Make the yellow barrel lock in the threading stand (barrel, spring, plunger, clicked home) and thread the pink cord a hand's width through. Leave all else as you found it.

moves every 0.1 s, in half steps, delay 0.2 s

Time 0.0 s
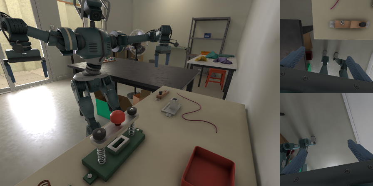C524 R375552398501600500430500428110e315491442 L537550482500600500431500428110e527504556

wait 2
R501502499501502499500
R503506500503504497500e496518496
R504510498504506496500e494530492
R508514497505506494500e495538487
R515516495505506491500e498544485
R524520497508508491500e500556479
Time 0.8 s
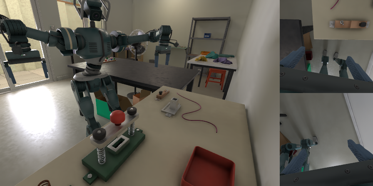C524 R376554397503600502428504431110e314494441 L537550482500600500431500428110e527504556

R531520499510508492500e510560471
R540520498510504492500e514562470
R551518498508502494500e525560463
R559510497507500495500e538554459
R566506498506498497500e548550457
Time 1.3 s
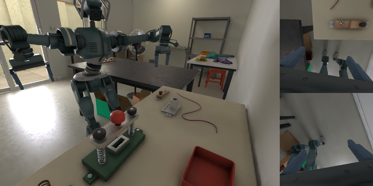C524 R386559397512599510425516435110e317512433 L537550482500600500431500428110e527504556

R571498499503496500500e556536456 Le499498499
R574488499500496503500e560524455
R576478499497494506500e573512453
R572474501495494506500e569502460
R564468501490494508500e566490466
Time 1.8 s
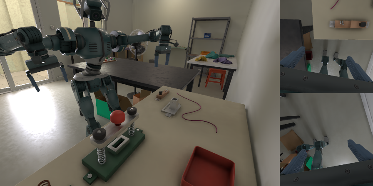C524 R404558396511599513427516433110e333521421 L537550482500600500431500428110e527504556

R557464500489494509500e561484472
R550464499489494509500e556478478 Le500500500
R540468498490496508500e547476486
R530472500490498505500e534482490
R521478500492500503500e525486493
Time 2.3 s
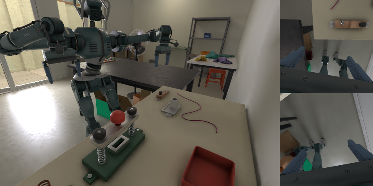C524 R419549396502600504430505429110e349516414 L537550482500600500431500428110e527504556

R513486501494500503500e517486496
R506494500e507492498
hold
R500500500
hold
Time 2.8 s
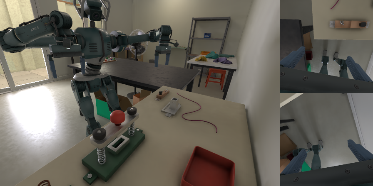C524 R422545396500600500430500429110e352514413 L537550482500600500431500428110e527504556

hold
B502499501
B506495502
B513490505
B520485507
B527481509
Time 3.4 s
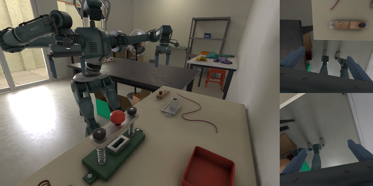C524 R423545395500600500430500428110e353514411 L538550481500600500431500427110e527504555

B532477511
B537474514
B541470515
B545468516
B547466517
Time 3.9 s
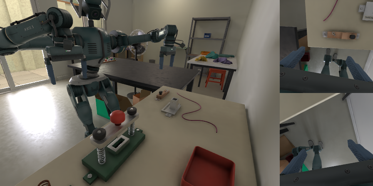C524 R434545373500600500434500425110e364514385 L544550465500600500435500424110e530504537

B549464518
B551463519
B551464519
B551464518
B549465518
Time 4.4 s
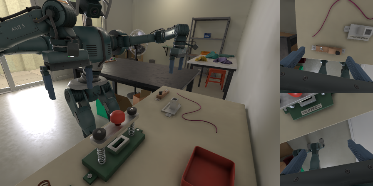C524 R449545346500600500439500421110e377514358 L554550444500600500440500420110e535504518

B547466517
B543469516
B540471514
B535475513
B529479511
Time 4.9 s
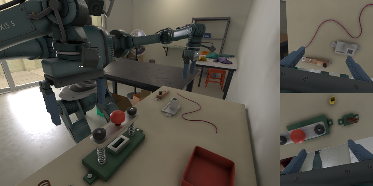C524 R469546317500600500444500417110e398514320 L567550422500600500445500416110e543504492

B523483508
B517487506
B510492504
hold
hold
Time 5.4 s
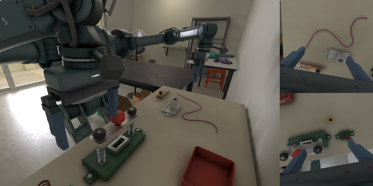C524 R478546305500600500446500416110e406514307 L572550413500600501448500415110e547504483

hold
hold
hold
hold
hold
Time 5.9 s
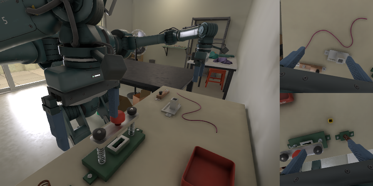C524 R478545305500600500447500415110e406514306 L572550413500600500448500415110e547504482

R510508495500500500460 L489502509500500500460
R521518492500500500460 L476506521500500500460
R536530487500500500460 L462510536500500500460
R547538481500500500460 L448514548500500500460
R551542479499500501460 L439516555500502500460
R547538481497500500460 L433516558500502500460
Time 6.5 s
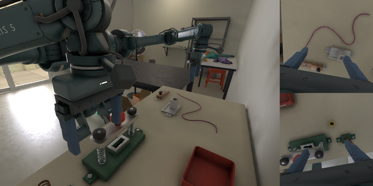C524 R482549303500600500446500416090e410515306 L568551417500600500448500415091e547505488

R535528486499500499468 L431516561500500500460e482504570
R522518490 L432516560499500501462
R511510497 L436516555
L444514549
L459510536501500501500
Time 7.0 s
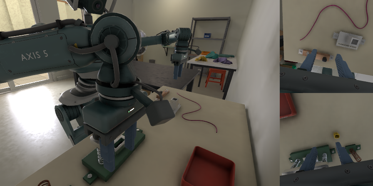C524 R493558299500600500446500416045e420517307 L550555432501600499447500415046e543507507

L473508524
L488504510
hold
hold
R494510495500502500500 L505512510
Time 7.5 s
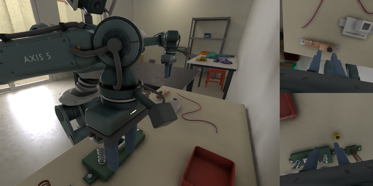C524 R493558299500600500446500416040e420518307 L540558441500600500447500415026e539509516

R487522488500506500500 L507526522
R479540481500508500500 L512546538
R475552474500510500500 L516560547500498500500
R473556473500512500500 L518564552
R475550477500512500500 L517558550500498500500
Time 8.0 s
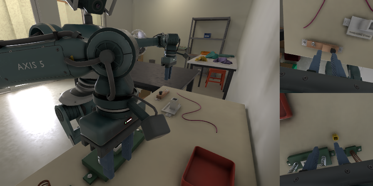C524 R491563296500600500443500418040e417519306 L542563445500600500447500415026e537512520

R479540481500508500500 L513546539
R487526488500506500500 L508530524
R494512495 L505514510
L502504504
hold
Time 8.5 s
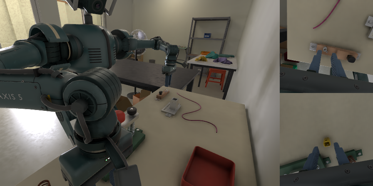C524 R485575291500600500436500423040e412523306 L545577457500600500448499415026e530517530

hold
R500516500500498500500 L500514500
R500534500500496500500e503504500 L500530500
R501540501500496500500 L501536499
R501534501500496500500 L501530499
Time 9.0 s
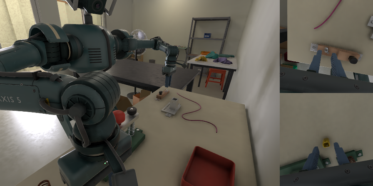C524 R485577290500600500437500423040e412524306 L546580457500600500448500415026e530517530

R499522501 L500518500
hold
hold
R500500500500500500471 L500498500500500500483
hold
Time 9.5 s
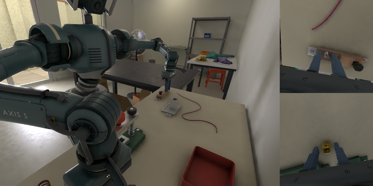C524 R485583291500600500438500421040e412525306 L546585457500600500448500415026e531518530

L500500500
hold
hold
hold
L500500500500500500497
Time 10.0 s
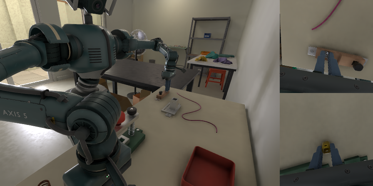C524 R485583291500600500438500421021e412525306 L546585457500600500448500415010e531518530

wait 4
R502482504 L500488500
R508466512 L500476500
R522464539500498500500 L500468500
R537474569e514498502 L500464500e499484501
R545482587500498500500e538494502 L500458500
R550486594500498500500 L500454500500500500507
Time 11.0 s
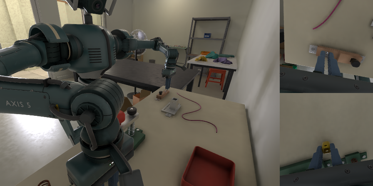C524 R488577297500600500439500421021e415524306 L546579457500600500448500415010e530516530

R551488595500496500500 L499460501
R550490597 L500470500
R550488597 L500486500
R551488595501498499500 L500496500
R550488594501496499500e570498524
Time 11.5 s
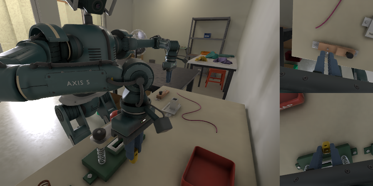C524 R501574322500600499441499419021e430524309 L546569457500600500448500415010e530515530

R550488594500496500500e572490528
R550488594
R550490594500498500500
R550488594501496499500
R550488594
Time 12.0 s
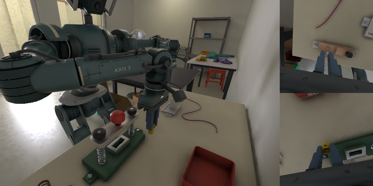C524 R513571345500600499443499418021e445523315 L546569457500600500448500415010e530515530

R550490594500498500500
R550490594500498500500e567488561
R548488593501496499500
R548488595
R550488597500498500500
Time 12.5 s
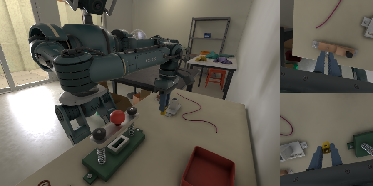C524 R528567373499600500445499416021e468521333 L546569457500600500448500415010e530514530

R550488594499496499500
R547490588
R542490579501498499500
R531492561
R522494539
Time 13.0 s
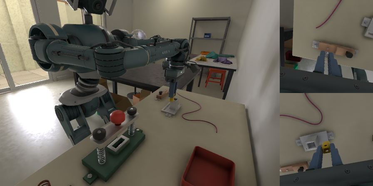C524 R541565398499600500447499415021e482519356 L546569457500600500448500415010e530514530

R511498518
Re502492504
hold
hold
R503510494500498500500
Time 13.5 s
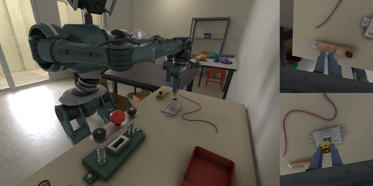C524 R545564405500600500448500415021e484517362 L546569457500600500448499415010e530515530

R504518490500496500500
R502520491
R501518496
R500518500
R500520500
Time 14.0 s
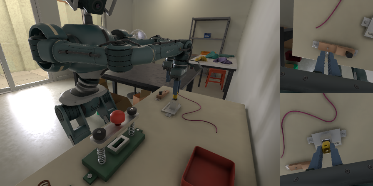C524 R546566404500600500449500414021e484519362 L546569457500600500448499415010e530515530

R501524501
R501532501
R501538501
R501544501
R500538500
